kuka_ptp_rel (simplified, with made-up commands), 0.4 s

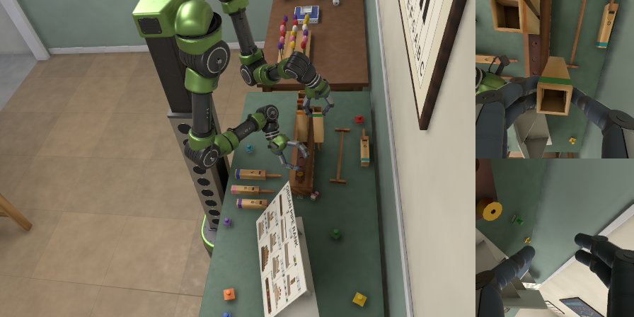R joints -54 -23 107 -38 -105 61, 356 -180 210, 81 -51 -30, 52 37 77, 50, tips 0 -34 145, 12 33 146, -12 33 146. L joints -47 9 121 -28 -97 -146, 418 -60 367, 2 -1 -100, 100 -2 2, 29, tips 0 23 144, 12 -24 146, -12 -24 146. Torso joints 783. Base. Camera 458 -1216 1481, -22 62 -76, 98 16 -14

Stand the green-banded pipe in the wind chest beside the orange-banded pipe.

R: PTP_REL {A1 4.55, A2 1.22, A3 1.37, A4 19.36, A5 -0.14, A6 14.10}
L: PTP_REL {A1 1.72, A2 -3.22, A3 1.91, A4 1.27, A5 0.18, A6 -0.23}
L: GRIP(14.5)
